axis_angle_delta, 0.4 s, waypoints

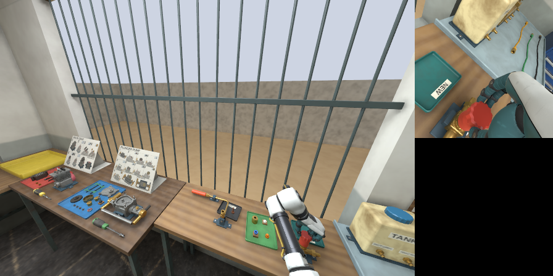R 476 -474 122, 0 0 -100, -30 -95 0, 36, tips 16 21 124, 24 72 126, 6 72 126, -10 43 56, -22 42 51. Base. Camera 89 -12 735, 93 -7 -35, -7 -100 0

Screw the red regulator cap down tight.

position: 0.1 0.1 0.1; rotation: 0.00 -0.01 1.00 27.2; gripper: 5.1; thumb: 0.0 -0.7 0.0; index: 0.0 0.9 -0.1; middle: 0.0 0.9 -0.1; ring: 0.0 -0.2 0.4; little: 0.0 -0.1 0.4
base: 0.0 0.0 0.0
